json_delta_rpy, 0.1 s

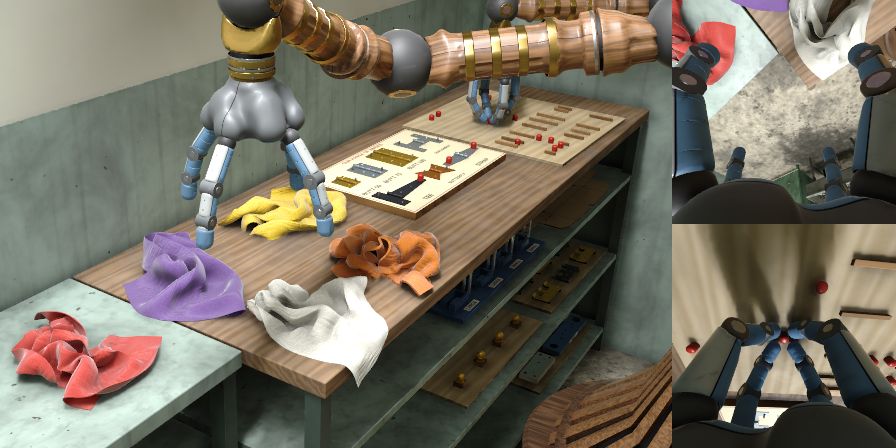R 610 -429 31, 0 0 -100, -69 73 0, 21, tips 0 -20 179, 21 0 179, 0 20 179, -20 0 178. L 520 799 259, 0 0 -100, 0 -100 0, 195, tips 0 110 179, 110 0 179, 0 -110 179, -110 0 179. Base. Camera -95 1694 746, 43 -79 -43, -87 -49 2

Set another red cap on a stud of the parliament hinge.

{"right": {"position": {"x": -0.1, "y": 0.2, "z": -0.8}}}
